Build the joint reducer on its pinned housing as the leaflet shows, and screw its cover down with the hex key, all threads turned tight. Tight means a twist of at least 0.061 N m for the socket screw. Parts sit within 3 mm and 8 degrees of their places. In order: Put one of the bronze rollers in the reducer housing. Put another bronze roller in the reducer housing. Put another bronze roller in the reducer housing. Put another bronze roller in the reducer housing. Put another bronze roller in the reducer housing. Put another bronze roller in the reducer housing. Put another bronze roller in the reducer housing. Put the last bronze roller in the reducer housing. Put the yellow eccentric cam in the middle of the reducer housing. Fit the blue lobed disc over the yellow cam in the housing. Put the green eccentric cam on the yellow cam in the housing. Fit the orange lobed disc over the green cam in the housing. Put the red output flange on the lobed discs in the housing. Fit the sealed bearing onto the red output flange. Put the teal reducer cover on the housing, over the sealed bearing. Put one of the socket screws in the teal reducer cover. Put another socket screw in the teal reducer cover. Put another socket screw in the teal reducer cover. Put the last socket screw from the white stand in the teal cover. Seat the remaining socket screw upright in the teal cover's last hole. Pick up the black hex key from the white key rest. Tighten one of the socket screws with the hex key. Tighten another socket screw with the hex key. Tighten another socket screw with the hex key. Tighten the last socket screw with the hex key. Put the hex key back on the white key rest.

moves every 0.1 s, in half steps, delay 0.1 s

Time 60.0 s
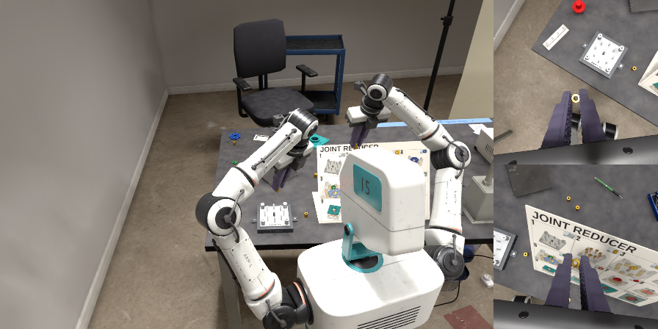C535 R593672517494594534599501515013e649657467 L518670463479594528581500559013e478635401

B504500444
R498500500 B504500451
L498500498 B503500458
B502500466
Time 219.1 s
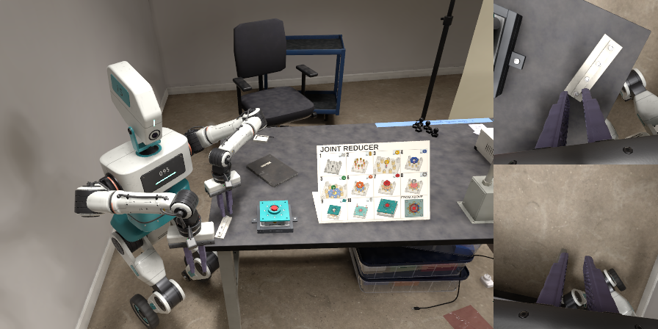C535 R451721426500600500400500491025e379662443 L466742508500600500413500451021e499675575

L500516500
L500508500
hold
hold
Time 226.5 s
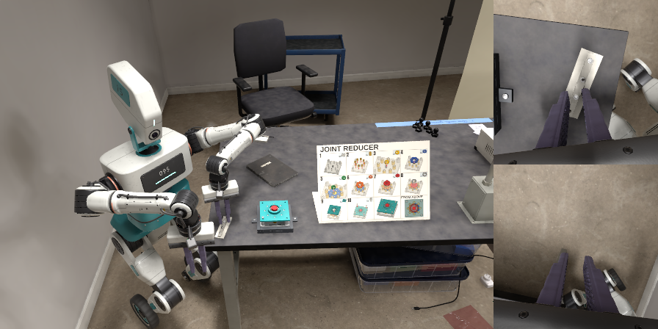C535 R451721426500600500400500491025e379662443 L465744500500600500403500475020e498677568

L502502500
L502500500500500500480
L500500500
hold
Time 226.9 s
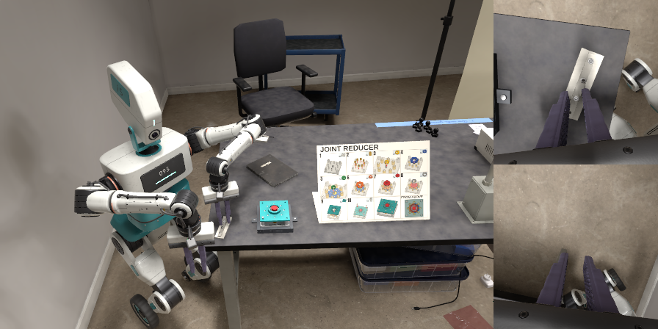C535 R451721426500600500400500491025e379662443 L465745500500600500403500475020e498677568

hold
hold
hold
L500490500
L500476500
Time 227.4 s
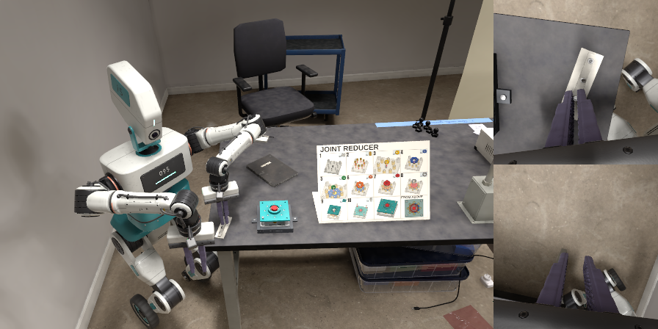C535 R451721426500600500400500491025e379662443 L465744500500600500403500475007e498676568

L500456500
L500440500e488470505
L506432504500504500500e489470509
L517434507500508500500e493478513
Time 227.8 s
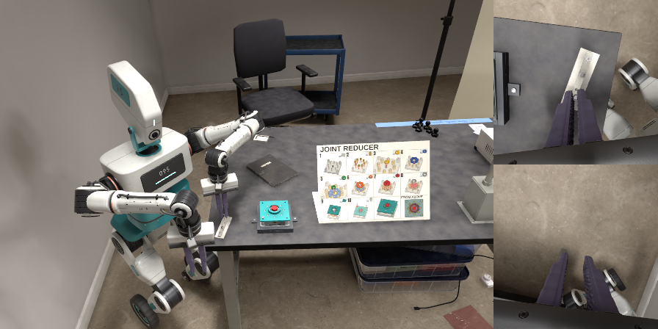C535 R451721426500600500400500491025e379662443 L465731500500600500403500476007e496671569

L541454515500516502500e504492524
L566474526502524500500
L589492536502534500500
L603502539500540500500
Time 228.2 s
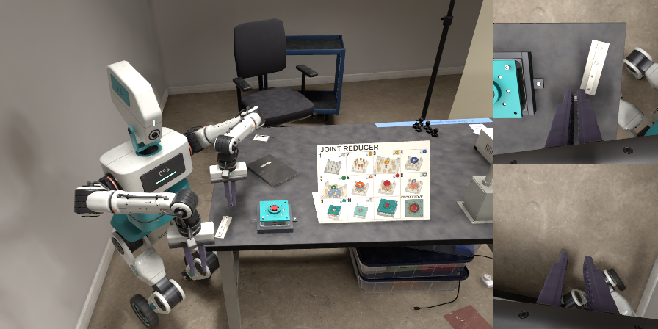C535 R451721426500600500400500491025e379662443 L479724506500600500400500494007e498672577

L605506541500540500500
L597508539500538498500e513520545
L574516529500530496500
L551522518500522498500
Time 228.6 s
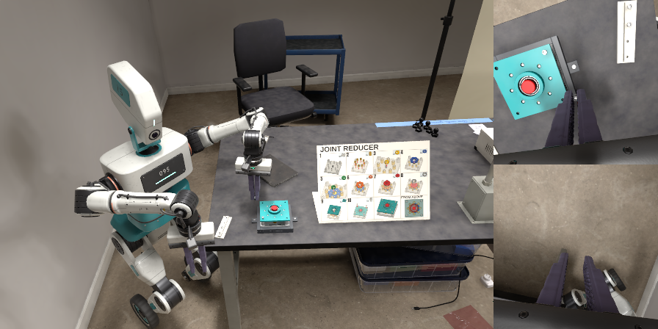C535 R451721426500600500400500491025e379662443 L499727514499600500402499522007e502678587

L529522510502512498500
L510518503
L500510500
hold
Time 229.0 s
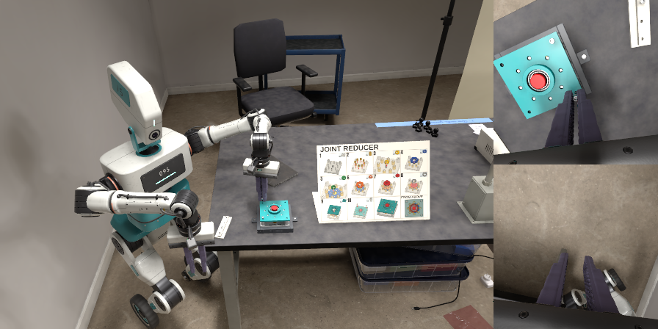C535 R451721426500600500400500491025e379662443 L503730515500600501404500527007e503681588

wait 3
L500502500
L498506500
L498508498
L500508498
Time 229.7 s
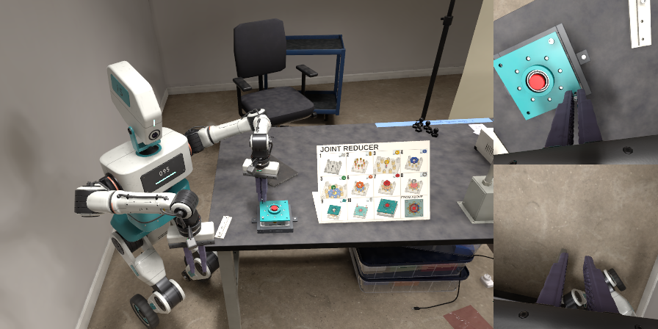C535 R451721426500600500400500491025e379662443 L503731515500600500404500527007e503681588

L500510500
L500510502
L500508500
L500504500498500500510
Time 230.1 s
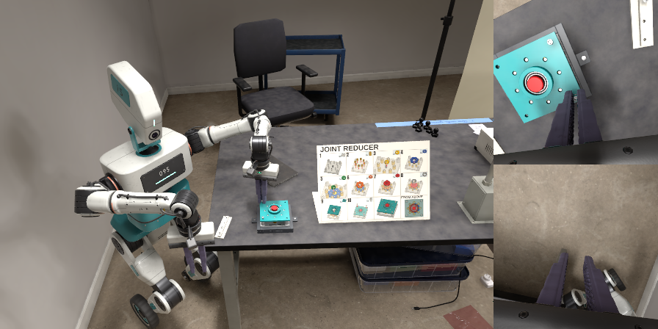C535 R451721426500600500400500491025e379662443 L503733515500600500404500527007e503682588

L500502500498500500507
L500500500500500500500
hold
hold
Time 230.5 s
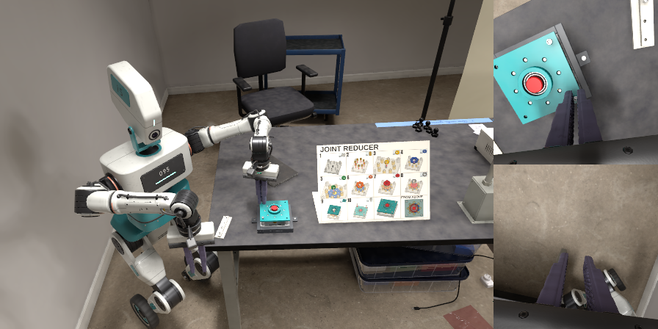C535 R451721426500600500400500491025e379662443 L503734515500600500404500527013e503682589

hold
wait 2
L500488500
L496476498
L479470489
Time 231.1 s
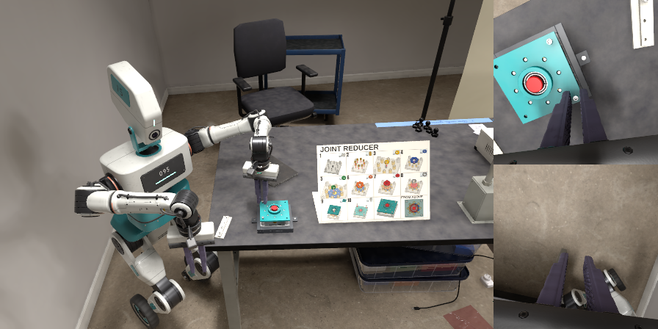C535 R451721426500600500400500491025e379662443 L503732515500600500404500527014e503681588

L458470477500500500507
L429480461e487476457
L408494448e484476443
L396502443e479478433
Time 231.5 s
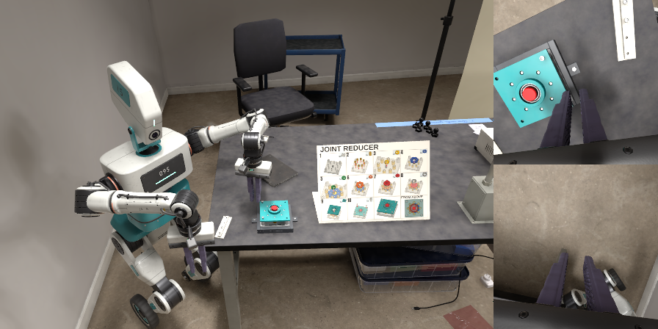C535 R451721426500600500400500491025e379662443 L491727509500600500404500527019e500676579

L394502443e475482430
L402508449e473488432
L419516456e476494442
L446530472e487504463
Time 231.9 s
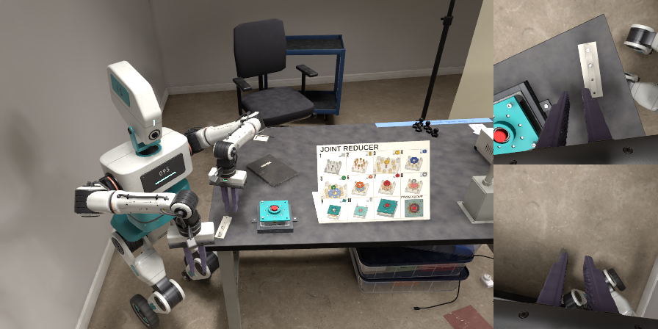C535 R451721426500600500400500491025e379662443 L469728497501600500404501527021e495673564

L473540486e499514482
L492536495e504516494
L498524498
L500512500
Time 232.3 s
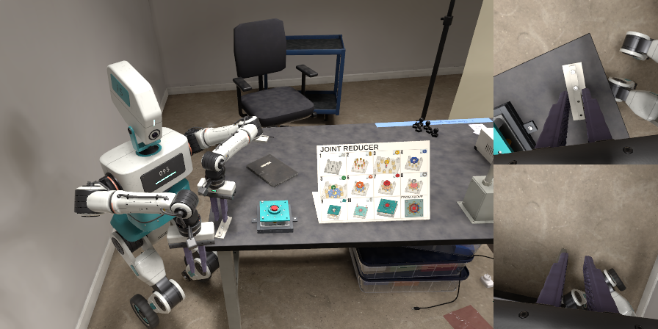C535 R451721426500600500400500491025e379662443 L463736493500600500404500527021e494676561

hold
hold
hold
L500508498
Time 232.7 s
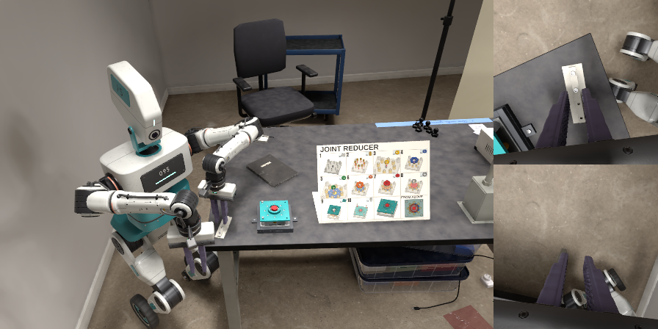C535 R451721426500600500400500491025e379662443 L463737493500600500404500527021e495676561

L500518498
L500528498
L500534498
L500526498
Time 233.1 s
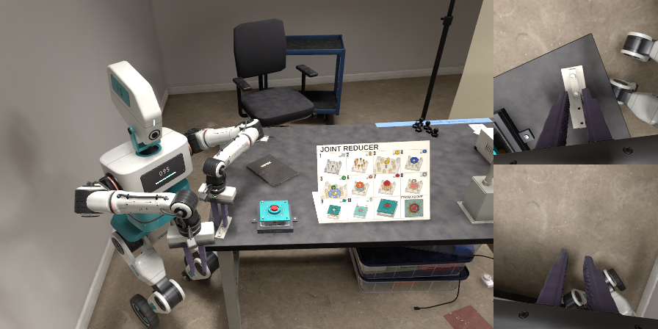C535 R451721426500600500400500491025e379662443 L463742493500600500404500527021e496679561

L500516500
hold
L500502500
hold
